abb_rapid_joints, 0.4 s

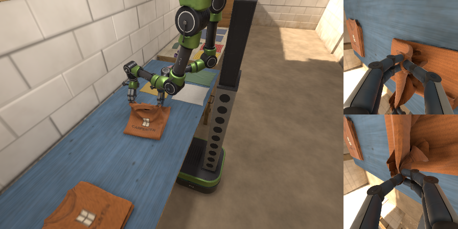R joints -41 -8 96 76 -57 96, 300 182 967, -8 60 -80, 11 -79 -60, 0, tips 0 -3 145, 12 10 146, -12 9 146. L joints -11 10 90 3 -99 109, 505 211 967, -8 60 -80, 10 -79 -60, 0, tips 0 13 145, 12 -2 147, -12 -1 146. Torso joints 786. Base. Camera -147 1032 1725, 29 -69 -67, -93 -37 -2
T_ROB_R: MoveAbsJ [-41.2,-8.3,96.2,75.7,-56.7,96.0], vmax, fine, tool0;
T_ROB_R: g_MoveTo 0.0;
T_ROB_R: Set_thumb [0.0,-3.0,145.2];
T_ROB_R: Set_index [11.5,9.9,146.4];
T_ROB_R: Set_middle [-11.5,9.4,146.4];
T_ROB_L: MoveAbsJ [-11.4,9.7,90.2,2.9,-99.0,109.5], vmax, fine, tool0;
T_ROB_L: g_MoveTo 0.0;
T_ROB_L: Set_thumb [0.0,12.8,144.5];
T_ROB_L: Set_index [11.5,-2.4,146.6];
T_ROB_L: Set_middle [-11.5,-1.5,145.8];
Set_torso [786.1];
Set_base [0.0,0.0,0.0];

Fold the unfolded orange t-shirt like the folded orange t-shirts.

T_ROB_R: MoveAbsJ [-42.0,-7.8,95.8,75.7,-56.0,96.2], vmax, fine, tool0;
T_ROB_R: Set_thumb [0.0,13.5,136.1];
T_ROB_R: Set_index [11.5,-2.6,141.1];
T_ROB_R: Set_middle [-11.5,-2.8,141.3];
T_ROB_L: MoveAbsJ [-10.8,9.5,90.5,2.8,-99.2,108.9], vmax, fine, tool0;
T_ROB_L: Set_thumb [0.0,-1.6,138.3];
T_ROB_L: Set_index [11.5,10.9,140.0];
T_ROB_L: Set_middle [-11.5,9.2,140.6];
Set_base [0.9,-4.3,0.0];
